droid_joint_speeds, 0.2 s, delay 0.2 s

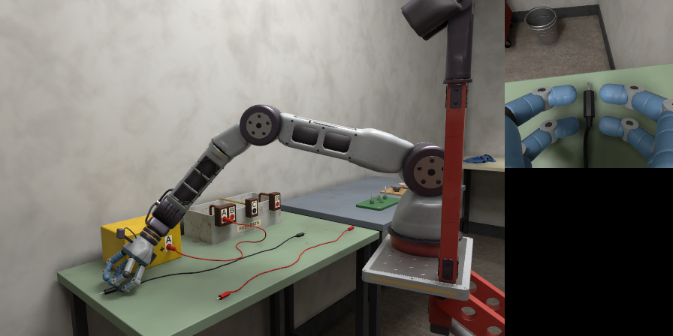R joints -17 69 68 -103 -36 154, 971 378 18, 27 68 -69, 93 -36 1, 20, tips 18 -18 130, 18 18 131, -18 18 130, -18 -18 131. Torso joints 485. Base. Camera 127 1049 481, 50 -85 -15, -86 -50 -3

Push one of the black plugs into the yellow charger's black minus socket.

[0.00, 0.00, 0.00, 0.00, 0.00, 0.00, 0.90, 0.000, 0.025, 0.000, 0.000, -0.025, 0.000, 0.000, -0.023, 0.000, 0.000, 0.025, 0.000, 0.000, 0.000, 0.000, 0.00]
